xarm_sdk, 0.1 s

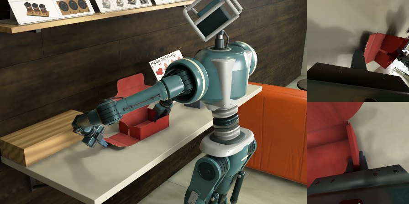R 468 -100 23, 49 0 -87, 0 -100 -1, 10. L 471 290 19, 1 -65 -76, 0 -76 65, 0. Base. Camera -780 1362 830, 62 -71 -34, -76 -65 -1
right.set_servo_cartesian([468.5, -100.3, 22.7, -179.7, -29.3, -0.3])
right.set_gripper_position(76)
left.set_servo_cartesian([470.5, 290.1, 19.1, 139.4, -0.6, 0.4])
left.set_gripper_position(0)
base.move(0.0, 0.0, 0.0)

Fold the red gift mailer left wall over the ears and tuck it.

right.set_servo_cartesian([468.8, -101.1, 16.3, -179.7, -29.8, -0.1])
right.set_gripper_position(75)
left.set_servo_cartesian([471.5, 272.5, 27.1, 137.6, -0.4, 0.3])
